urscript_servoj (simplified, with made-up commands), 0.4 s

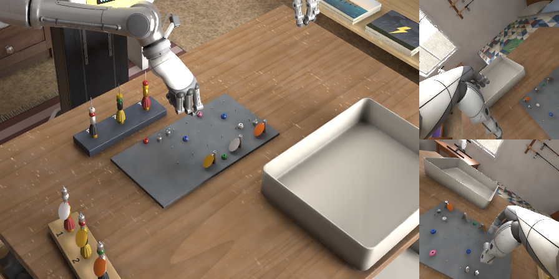R joints 100 62 -86 96 -98 59 -125, 668 -131 126, 0 7 -100, 99 13 1, 12, tips 16 31 122, 18 71 124, 7 46 80, -10 44 71. L joints 99 54 -56 100 77 -98 65, 678 135 323, 0 0 -100, -100 0 0, 104, tips 9 10 133, 25 -112 135, 6 -113 135, -11 -113 131. Torso joints 571. Camera 1686 -809 1203, -58 43 -69, 56 83 5
right: servoj([1.7526, 1.0864, -1.4952, 1.6728, -1.7177, 1.0358, -2.1877])
right: rq_move(227)
right: set_thumb([0.016, 0.031, 0.122])
right: set_index([0.018, 0.071, 0.124])
right: set_middle([0.007, 0.046, 0.080])
right: set_ring([-0.010, 0.044, 0.071])
left: servoj([1.7291, 0.9397, -0.9695, 1.7494, 1.3442, -1.7030, 1.1411])
left: rq_move(0)
left: set_thumb([0.009, 0.010, 0.133])
left: set_index([0.025, -0.112, 0.135])
left: set_middle([0.006, -0.113, 0.135])
left: set_ring([-0.011, -0.113, 0.131])
set_torso([0.571])

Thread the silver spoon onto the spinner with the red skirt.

right: servoj([1.7373, 0.8262, -1.5196, 1.4199, -1.7639, 0.9977, -2.1591])
right: rq_move(226)
right: set_index([0.018, 0.071, 0.123])
right: set_middle([0.007, 0.047, 0.080])
left: servoj([1.7296, 0.9402, -0.9685, 1.7500, 1.3456, -1.7035, 1.1416])
